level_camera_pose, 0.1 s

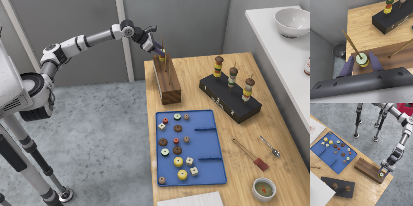R -9 891 1162, 70 70 11, 16 0 -99, 45. Base. Camera 1044, -4 74 67, 100 5 0
R498723541570570511516500401045 B500500500

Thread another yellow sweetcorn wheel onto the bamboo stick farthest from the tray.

R494719540570571511516500401045
